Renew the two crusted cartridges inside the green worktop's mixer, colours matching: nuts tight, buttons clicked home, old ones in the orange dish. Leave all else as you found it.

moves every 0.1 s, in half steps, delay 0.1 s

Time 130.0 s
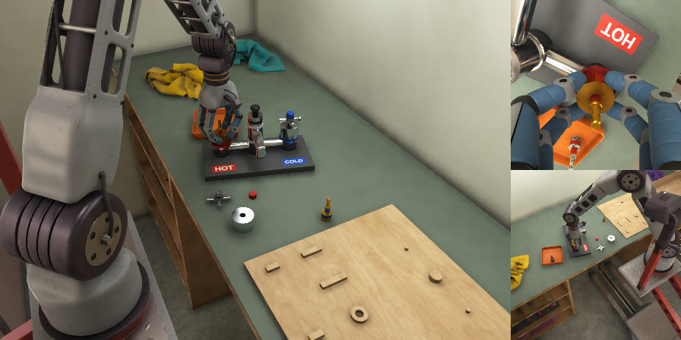C539 R474656470500600500416500446017t519483646i518517646m482517646r482482646e450527407

R500498500500616500500t499514494i500478490m500476489r500524489
R500498500499614498500t499517493i500475488m500473487r500527487
R500498500499614498500t499519491i500472486m500470485r500530485
R502498499500616500500t499520491i500471485m500469484r500531484
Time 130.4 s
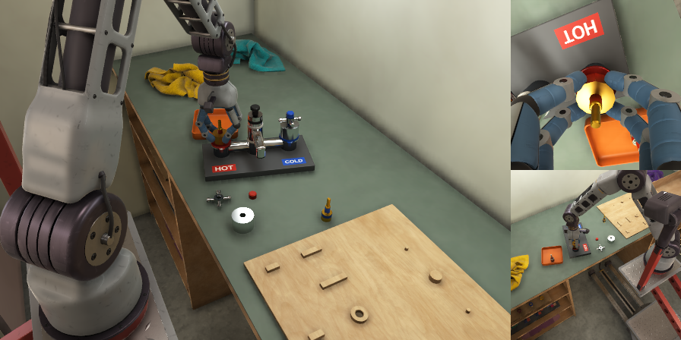C539 R474656470500600500403500525017t519484646i518517646m482517646r482482646e450527407

R502498499500616500500
R502498499500616500500t499519491
R500498500500614500500
R500498500500614500500
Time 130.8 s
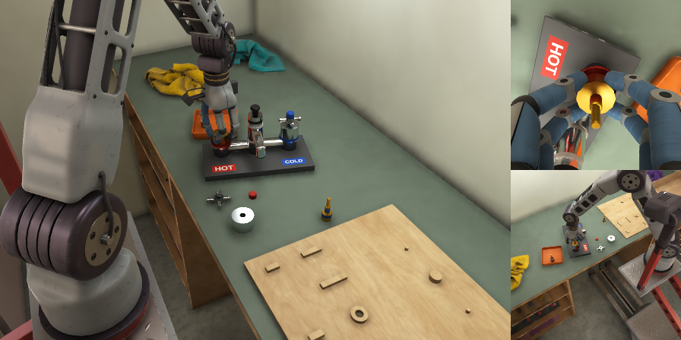C539 R474656470500600500454500589016t519484645i518517646m482517646r482483646e450527407

R502498499497616499500
R502498499497616499500
R502498499500616500500
R500498500502616499500
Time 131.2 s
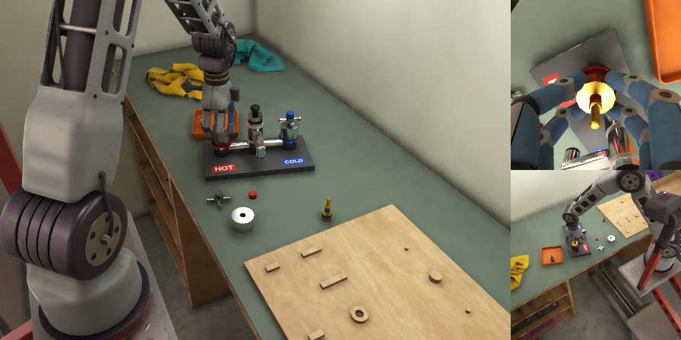C539 R474656470500600500535500594016t519484645i518517646m482517646r482483646e450527408

R502498499500616500500
R502498499499614498500
R502498499499614498500
R500498500500616500500
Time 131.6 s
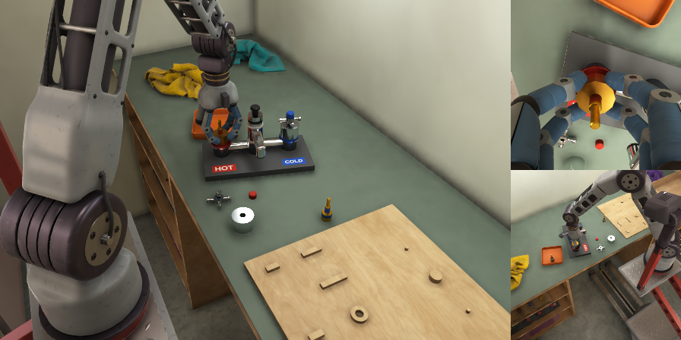C539 R474656470500600500596500528016t519484645i518517645m482517646r482483646e450527408

R500496500500616500500
R500496500500616500500t499516493i501474488m501473487r501527487
R500498500500612500500t499518491i501473486m501471485r501529485
R500496500500598500500t499519491i501471486m501469484r501531484
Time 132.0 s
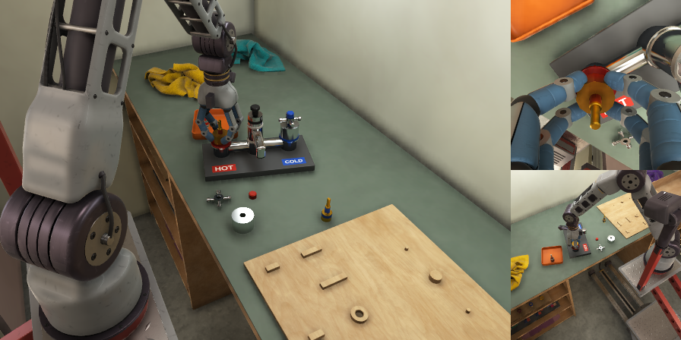C539 R474656470500600500590500457016t519484646i518516645m482517646r482483646e451527407

R500496500499578498500i501472486m501469484r501531484
R500496500499546498500i501472486m501469484r501530484
R500496500500520500500
hold
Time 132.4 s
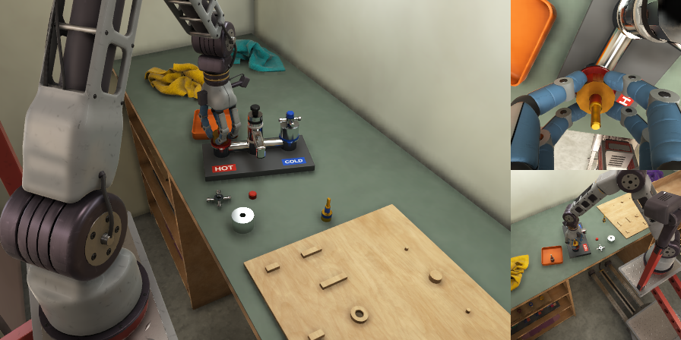C539 R474656470500600500563500422016t519484646i518516645m482517646r482483646e450527407

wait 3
R500494500
hold
hold
R500494500500502500500t499510496i501485494m501483493r501516493
R500494500500498500500t500499500i500499500m500499500r500501500
Ri500501500m500501500r500499500
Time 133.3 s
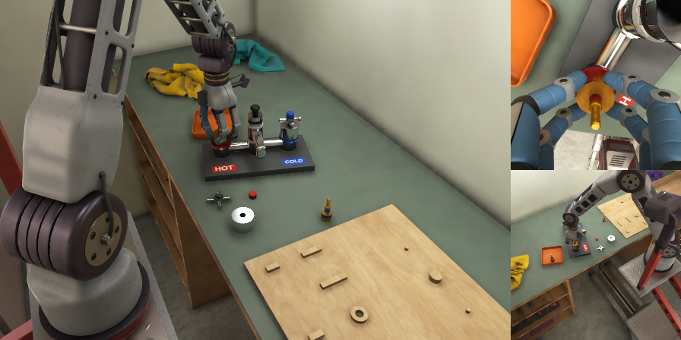C539 R474656470500600500563500423016t519484646i518516646m482517646r482483646e450527407

hold
R500496500500502500500t500500499i500500499m500500499r500500499
Ri500500499m500500499r500500499
Rt500496499i500504499m500504499r500496499
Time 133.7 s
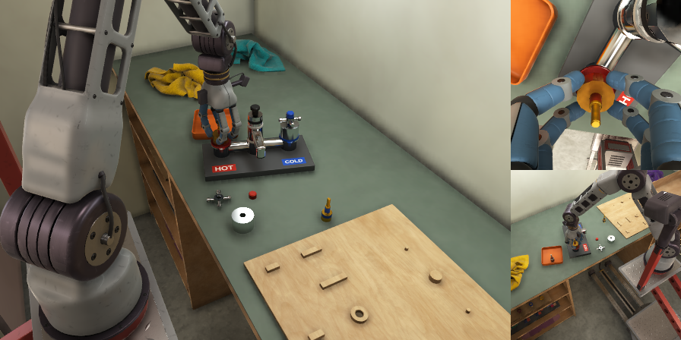C539 R474655470500600500564500423021t519481646i518519646m482520647r482480647e450527407

Rt499491501i500508500m500508500r500493500
Rt499494501i500506500m500505500r500496500
R500488500t499496501i500504501m500504500r500496500
R500468500t500496500i500505500m500504500r500495500
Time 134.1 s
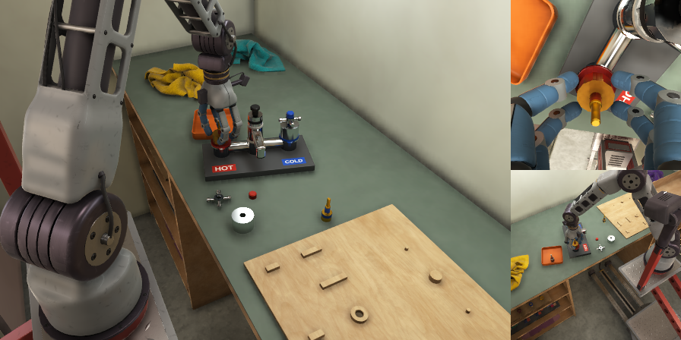C539 R474655470500600500564500423034t519474646i518525646m482525646r482475646e450526407

R500440500t500494500i500506500m500506500r500493500
R500414500i500505500
R505420481500490500500
R512454448498476501500
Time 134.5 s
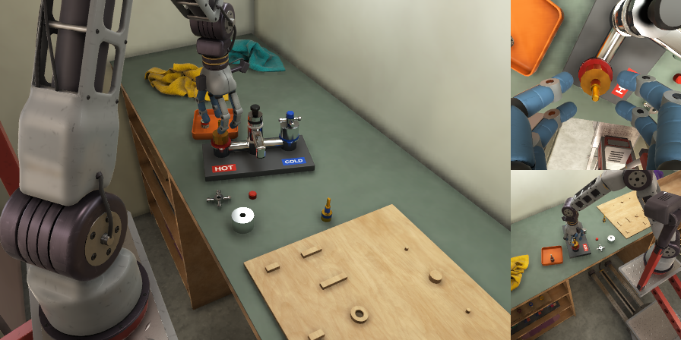C539 R474643470500600500564500423045t519469646i518530646m482531646r482469646e448522401

R519490425498466501500
R521512416500462500500
R522522414500462500500
R522524414500460500500
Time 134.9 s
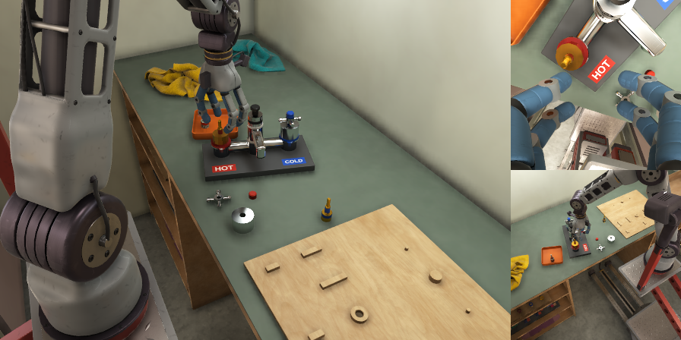C539 R477639457500600500579500439047t519468646i518531646m482532646r482468646e447517390

R522524414500460500500
R522524414500460500500
R522524414498462501500
R522524414498460501500
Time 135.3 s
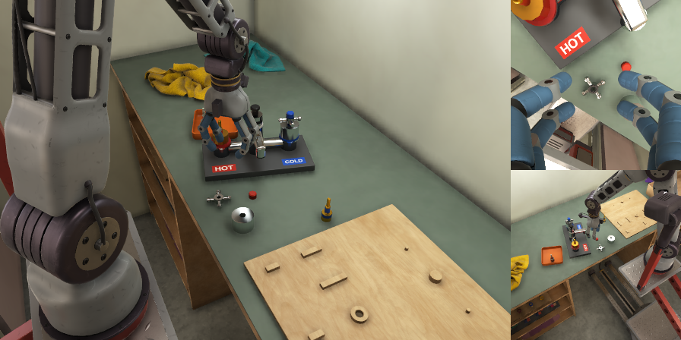C539 R482644439500600501593500464047t519468646i518531646m482532646r482468646e448514381

R522524414500460500500
R520524415499460498500
R520538422499464498500
R517556433500468500500
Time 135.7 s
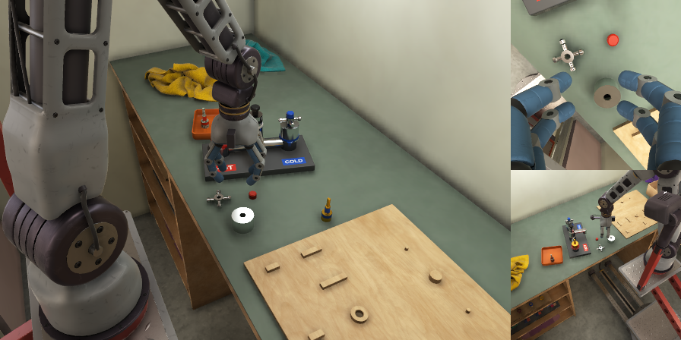C539 R487649420500600500600500492047t519468646i518531646m482532646r482468646e449512375

R511560453500478500500
R504548476
R500530493499496498500
R501514497
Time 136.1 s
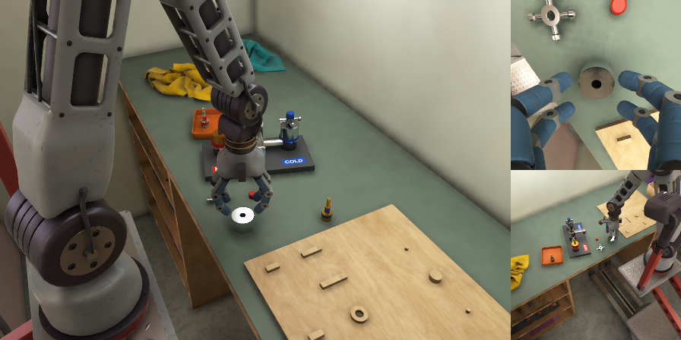C539 R489661410500600500600500508047t519468646i518531646m482532646r482468646e458515378

R500502500500500500500
hold
hold
hold
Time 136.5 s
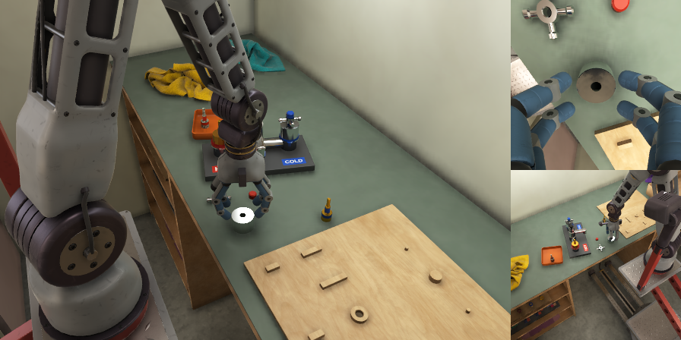C539 R489662410500600500600500508047t519468646i518531646m482532646r482468646e458516379

hold
hold
R500504500
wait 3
R500512500
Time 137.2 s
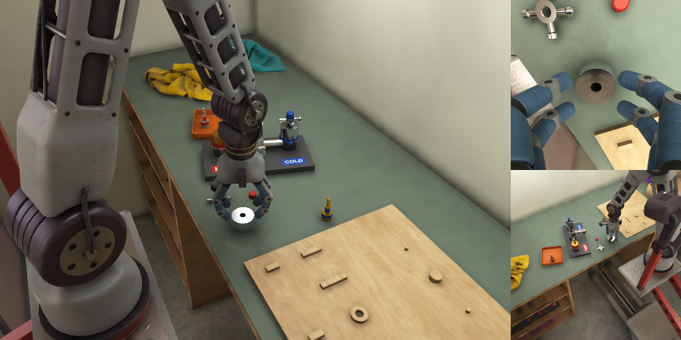C539 R489662410500600500600500508047t519468646i518531646m482532646r482468646e458516379

R500524500
R500530500
R500528500t500501500i500499500m500499500r500501500
R500522500t500504500i500496500m500496500r500504500
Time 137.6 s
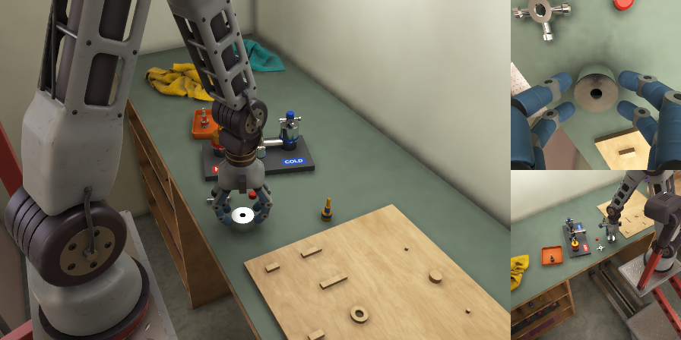C539 R489667410500600500600500508047t519468646i518531646m482532646r482468646e462518382

R500514500
R500506500t500504500i500496500m500496500r500504500
Rt500504500i500496500m500496500r500504500
Rt500504500i500496500m500496500r500504500
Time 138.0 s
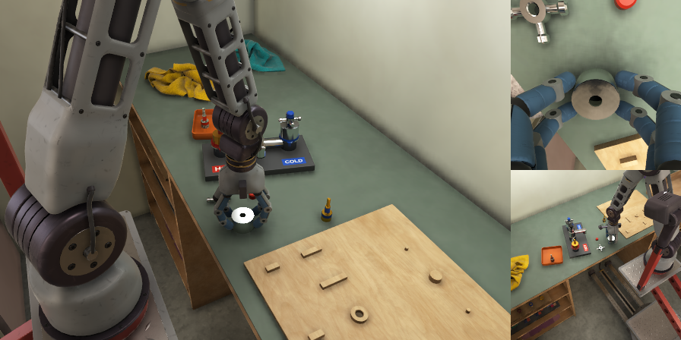C539 R489670410500600500600500508037t519473646i518526646m482527646r482472646e464520385

Rt500504500i500496500m500496500r500504500
Rt500499500i500496500m500496500r500504500
Rt500501500i500499500m500499500r500501500
Rt500506498i500492498m500492498r500508498
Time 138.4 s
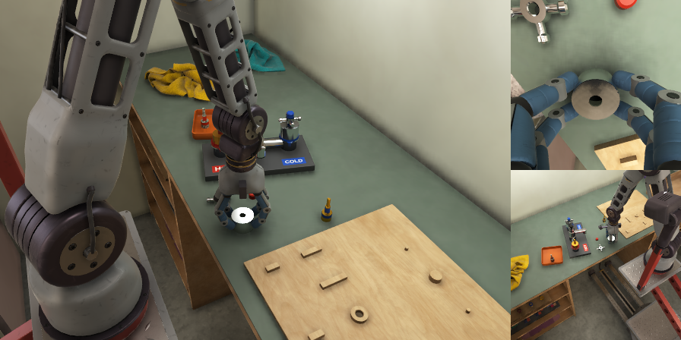C539 R489670410500600500600500508034t519474646i518524646m482525647r482474647e464520385

Rt500512496i500486495m500485495r500515495
R500496500t500510497i500487496m500486496r500514496
R500480500
R498462508500498500500
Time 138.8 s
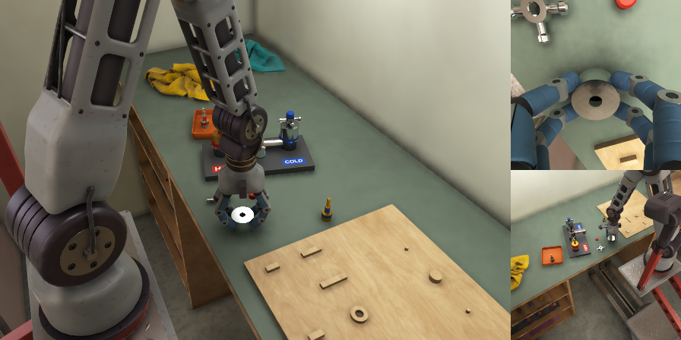C539 R489669410500600500600500508030t519477646i518523646m482524646r482476646e464519385

R492448533500488500500
R485440563500478500500i500487496m500486496r500513496
R480442585500472500500t499509498
R476448595500468500500r500514496
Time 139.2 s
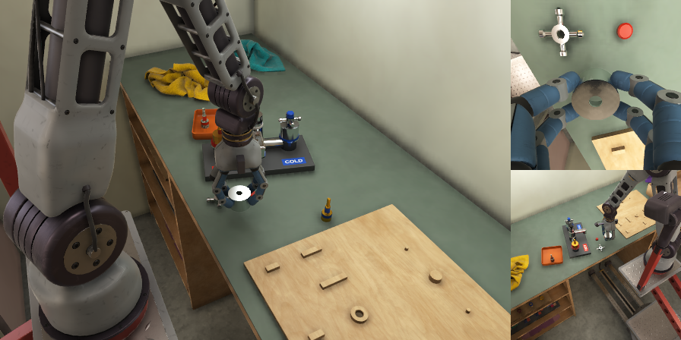C539 R487658419500600500598500519030t519477646i518523646m482524646r482476646e456515380

R476450597500466500500t499511497i500485495m500484495r500516495
R476450597500466500500
R477450599501468502500t500512496i500483494m500481494r500518494
R477452599501468502500
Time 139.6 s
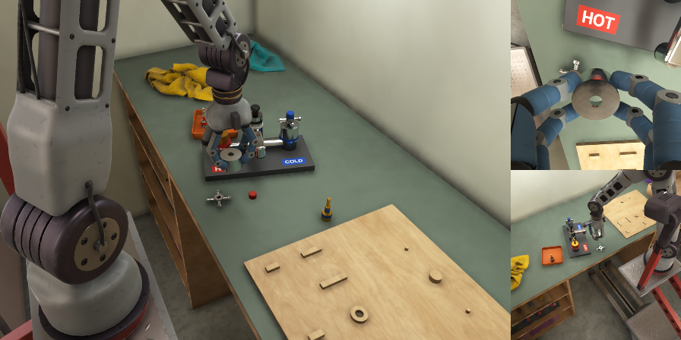C539 R482647439501600500591500542029t519477646i518523646m482524646r482477646e449515383

R477452599501466502500
R477452599500466500500i500483494
R476458595500468500500
R477468585501472502500
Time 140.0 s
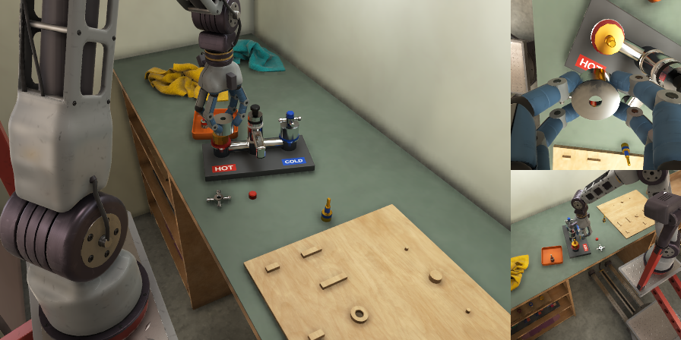C539 R476637460501600500578500563029t519477646i518522646m482523646r482477646e447517390

R486496558501480502500
R494518528
R498520508
hold
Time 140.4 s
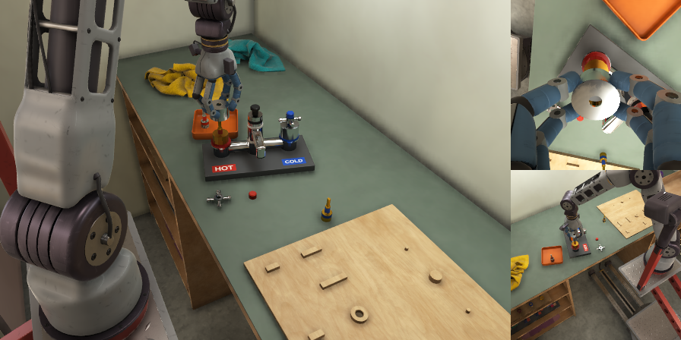C539 R474637470500600500570500572029t519477646i518522646m482523646r482477646e447520398

hold
hold
R500514500
R500530500
R500542500
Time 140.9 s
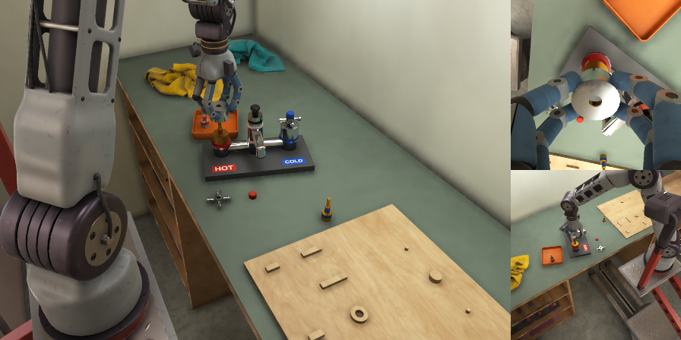C539 R474638470500600500570500571029t519477646i518522646m482523646r482477646e447521398

R500546500
R500548500
R500544500
R500536500
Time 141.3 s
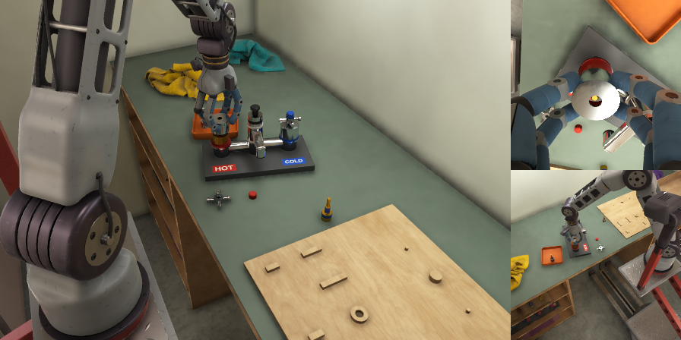C539 R474647471500600500570500571029t519477646i518522646m482523646r482477646e449524403

R500528500
R500522500
R500518500
R500510500
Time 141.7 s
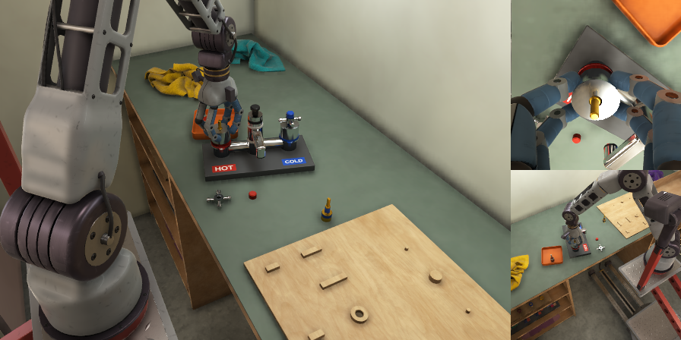C539 R474654470500600500570500571029t519477646i518522646m482523646r482477646e450526406

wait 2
Rt500506498i500491497m500490497r500509497
R500500500t499500500i500499500m500499500r500501500
Rt500499500i500501500m500501500r500499500
hold
R500500500t500499500i500501500m500501500r500499500
